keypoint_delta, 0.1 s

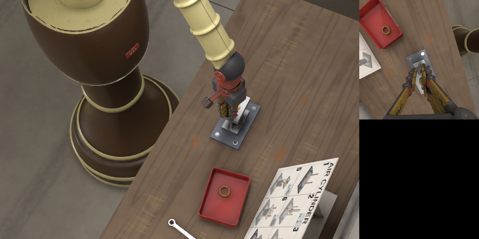R 25 1625 794, 0 100 -1, -65 1 76, 14. Camera 1767, -7 90 43, 100 8 0

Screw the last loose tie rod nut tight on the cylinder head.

R500501501506499486492499513
